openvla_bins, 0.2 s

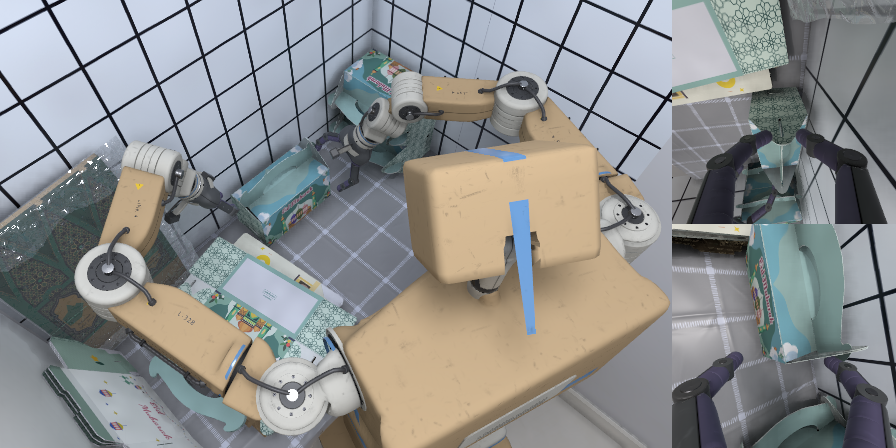R -14 -137 1221, -50 33 80, -48 -87 6, 94, tips 0 -56 146, 0 55 147. L -243 -50 1111, 23 15 96, -74 -61 27, 26, tips 0 22 146, 0 -21 147. Base. Camera 1850, -3 -53 -85

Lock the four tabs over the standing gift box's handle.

128 128 128 128 128 128 191 128 128 128 128 128 128 132 132 141 129 126 129 54 128 128 128 128 128 128 128 128 128
